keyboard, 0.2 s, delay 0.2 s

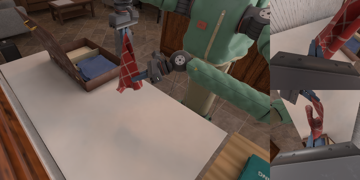R -41 318 656, 0 100 0, -73 0 -69, 2. L 3 447 571, -90 44 2, 2 0 100, 2. Base. Camera 736, 1 67 74, 100 -1 0

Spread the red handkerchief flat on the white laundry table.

R> a3 f3 s1 x2 L> d8 r6 s9 e4 l4 x1
